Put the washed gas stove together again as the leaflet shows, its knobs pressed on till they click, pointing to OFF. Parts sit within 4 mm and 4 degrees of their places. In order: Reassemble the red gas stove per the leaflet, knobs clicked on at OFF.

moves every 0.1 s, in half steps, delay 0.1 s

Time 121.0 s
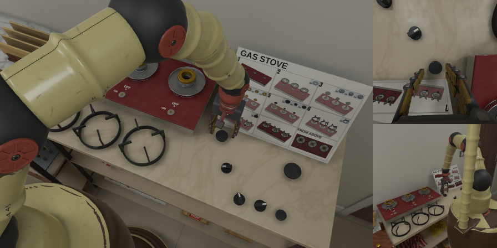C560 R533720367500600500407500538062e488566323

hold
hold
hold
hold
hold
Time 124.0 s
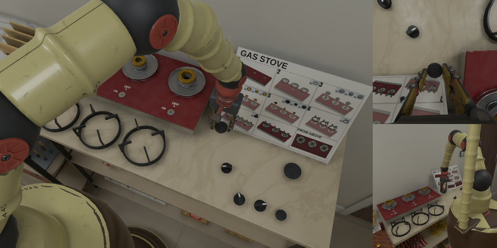C560 R529710373501600501407501538044e483559324

R454426570
R451436577499500503500
R447452583
R443466588
R441478589
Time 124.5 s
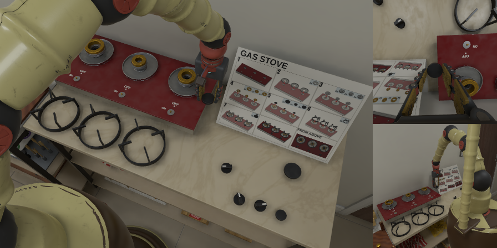C560 R516696394500600499407500538044e472554331

R441480589
R442484586
R446486581
R457492564
R471494543
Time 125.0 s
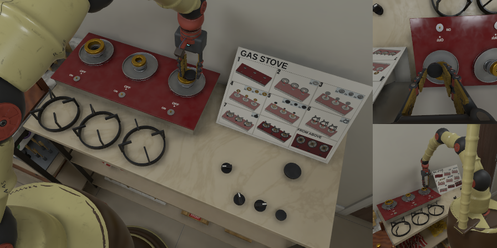C560 R502693416500600499407501538044e464559342

R485500519
R497502504
R502502495500500500500
hold
R501496497
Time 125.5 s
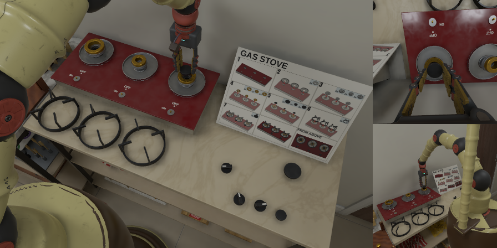C560 R500694419500600500407500538044e463560343

hold
R499496498
hold
hold
hold
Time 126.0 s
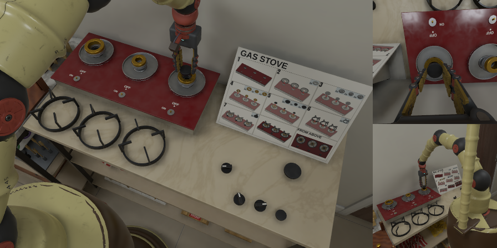C560 R500694419500600499407500538044e463560343

hold
hold
R503496496
hold
R502496495
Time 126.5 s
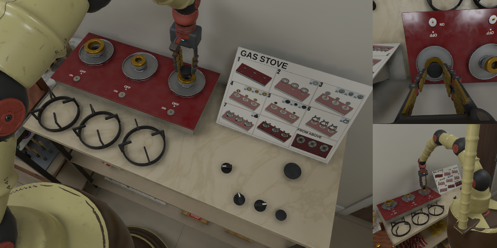C560 R500694419500600499407500538044e463560343

hold
hold
hold
hold
hold
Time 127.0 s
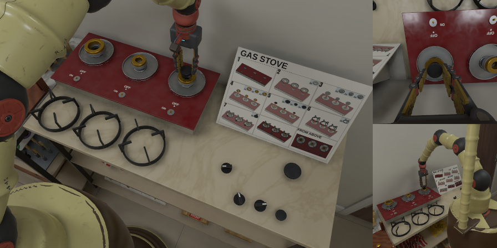C560 R500694418500600499407500538044e463560343

R500506500
R502516499
R502522499
R502518499
R499512498
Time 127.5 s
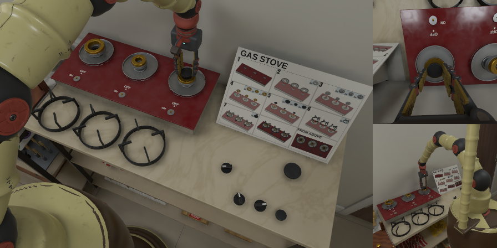C560 R500699419500600499407500538044e464563345

R499506498
hold
R501498497
R501498497
hold
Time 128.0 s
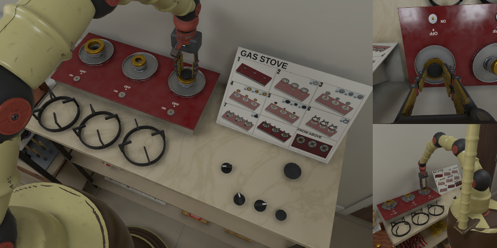C560 R500700419500600500407500538044e464564345

hold
R501498497500500500514
hold
hold
hold
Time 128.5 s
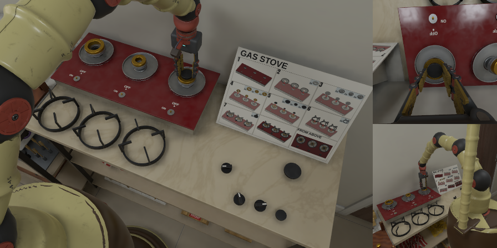C560 R500700419500600500407500538045e464564345

hold
R498496496
R498496496
hold
R500484496
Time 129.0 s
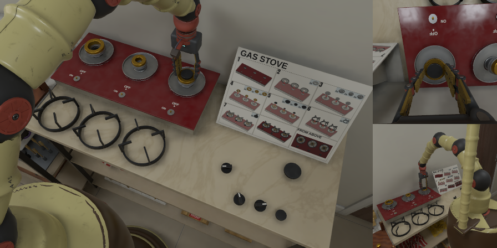C560 R500700419500600500407500538058e464564345

R503466494
R515458474500500500492
R535472438
R550488412
R557496403
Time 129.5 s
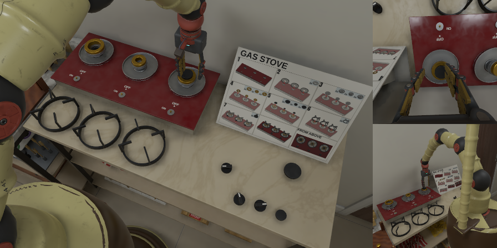C560 R507694408500600500407500538058e467556338

R560500404
R557504403
R555508404
R553512405
R553516405
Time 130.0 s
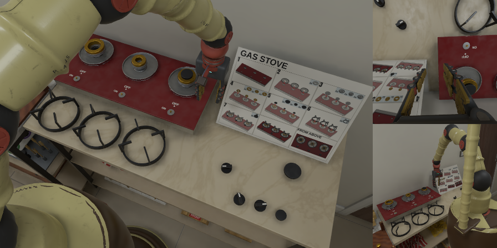C560 R523696383500600500407500538050e476552325

R554518407
R553522405500500500500
R554522407
R553522408
R552522406
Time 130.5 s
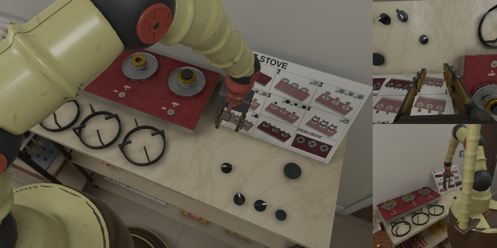C560 R538703358499600501407499537050e487553314

R552522406
R552520406
R553520408
R553522408
R552522406
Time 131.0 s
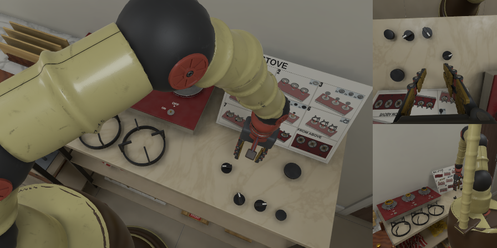C560 R553709334499600501407499537050e498557301

R552522406
R553520408
R553520408
R551520409
R548520413
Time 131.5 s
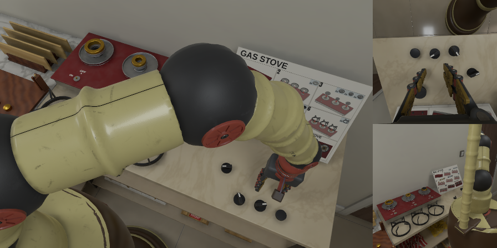C560 R568716309499600500407499537050e508563288

R541516425
R530510443
R518504465
R506500485
hold
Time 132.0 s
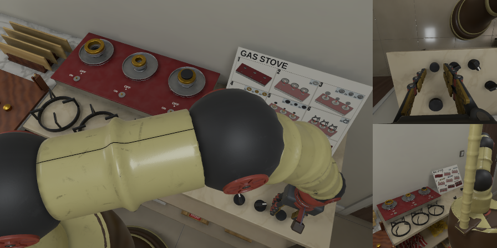C560 R576720296499600500407499537050e513568280

hold
hold
hold
hold
hold
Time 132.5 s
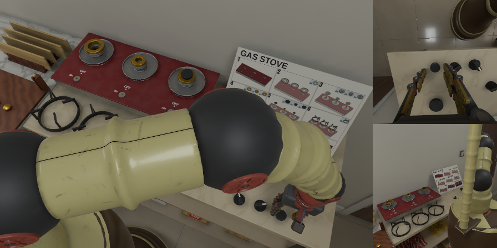C560 R576720296499600500407499537050e513568281

R494496501
hold
hold
hold
R497508499
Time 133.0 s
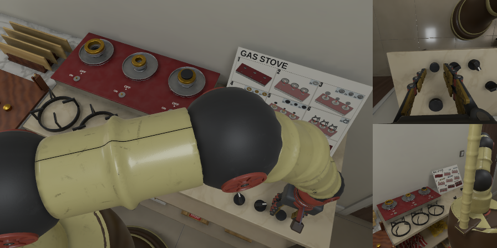C560 R576720297499600500407499537050e513568281

R496518500
R493524499
R497522499501500497472
R497518499
R497510499500500500500
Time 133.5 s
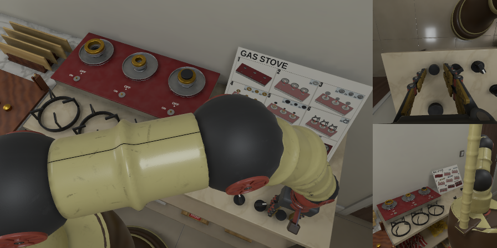C560 R575726297500600500407500538050e514572281

R497502499
hold
hold
hold
hold
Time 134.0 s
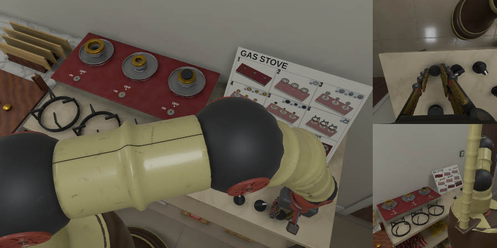C560 R575727297499600500407500537032e515573281

hold
hold
R497478499
R493460504
R477446524
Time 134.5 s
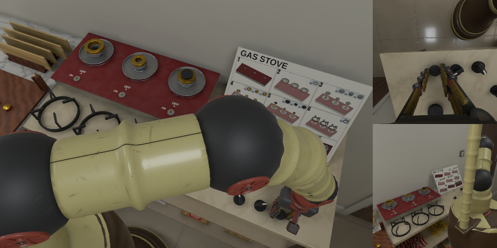C560 R575723297500600500407500538032e513570281

R455448547
R440458569
R432472580
R428480582
R430480581
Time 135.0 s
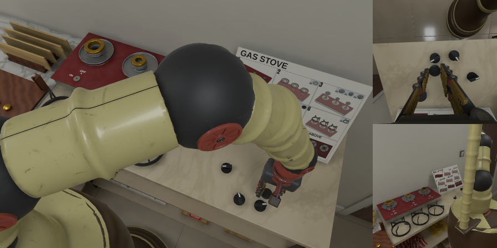C560 R560714315500600499407500538032e503559292

R430480581
R427480580
R427480580
R428480582
R428482582
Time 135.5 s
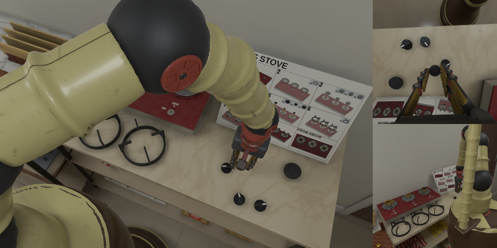C560 R541710337500600499407500538032e492553305

R428480582
R428480582
R428480582
R428480582
R428480582
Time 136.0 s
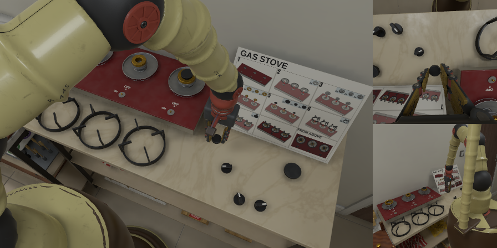C560 R522705359500600499407500538032e479550316

R428480582
R428480582
R428480582
R428480582
R430480581
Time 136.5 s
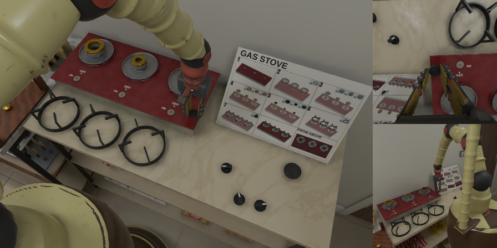C560 R503701381500600499407501538032e467549327

R430480581
R430482581
R430482581
R430482581
R430482581
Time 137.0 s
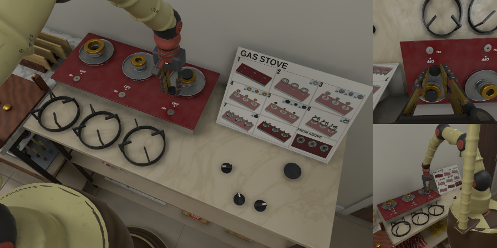C560 R484697403500600499407501538032e455550337

R430484581
R430484581
R429486579
R431486578
R434488576
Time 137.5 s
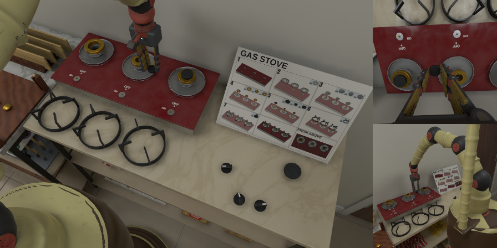C560 R464694425500600499407501538032e444556347

R439490572
R451492556
R465494537
R484496517
R498502501
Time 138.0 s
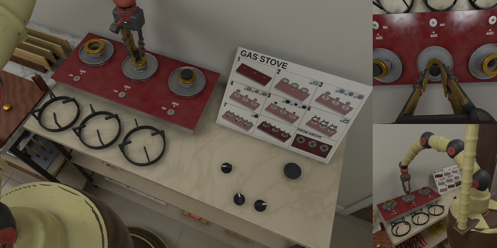C560 R452693439500600499407501538032e438562353

hold
hold
hold
hold
hold
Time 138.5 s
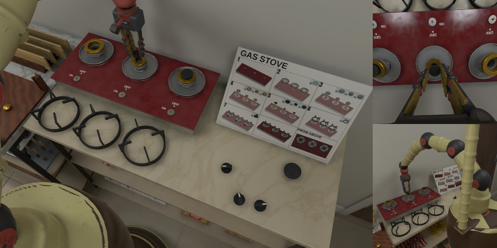C560 R452694439500600500407500538032e438563353

hold
hold
hold
R503496496
R504496495
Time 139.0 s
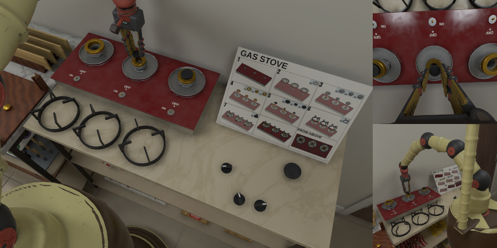C560 R453694439500600500407500538032e438563353

hold
hold
hold
hold
hold
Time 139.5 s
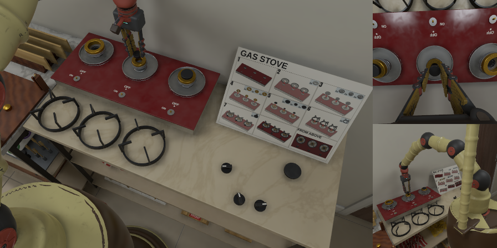C560 R453694438500600500407500538032e438563353

hold
R502506495
R502516495
R502522495
R501518497
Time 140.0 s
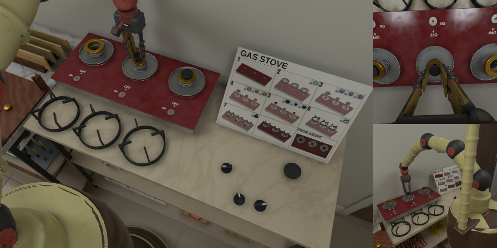C560 R453697438500600500407500538032e438565354

R501514497
R501508497
hold
R502498495
hold
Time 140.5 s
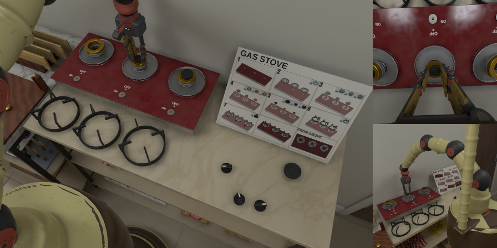C560 R453700438500600500407500538032e439566355

hold
hold
R501498497500500500515
R501498497500500500514
hold
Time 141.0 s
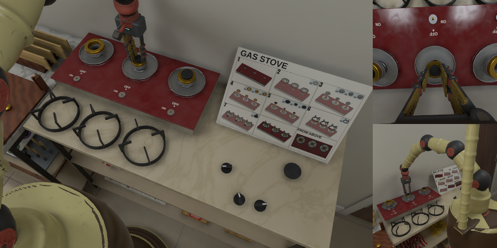C560 R453700438500600500407500538032e439566355

hold
hold
hold
hold
hold
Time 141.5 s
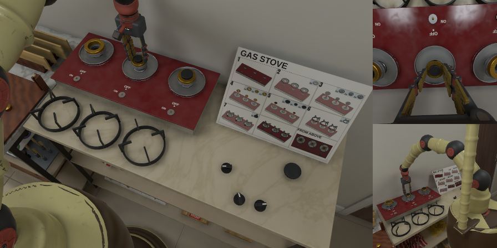C560 R453700438500600500407500538046e439566355

R503484494
R509466488
R531458474500500500528
R560464452
R581478436
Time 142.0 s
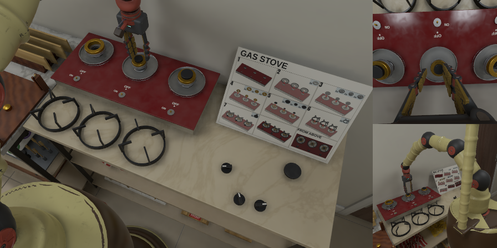C560 R460694433500600500407500538046e442560351

R592486430
R593490427
R591490428
R589490429
R590492426
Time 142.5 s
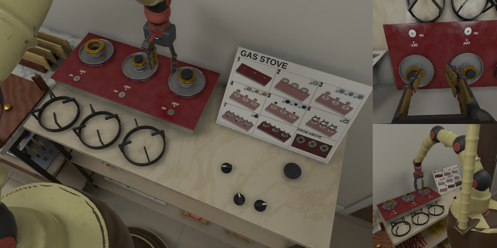C560 R484691415499600500407499538073e455553341

R592490425
R593490427
R593492427
R591492428
R591494428
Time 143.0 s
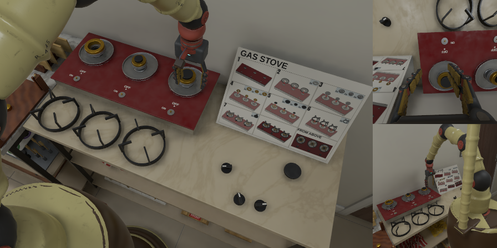C560 R509690396499600500407499537074e468549330

R588498427
R588506427
R586518428
R586528431
R585534434
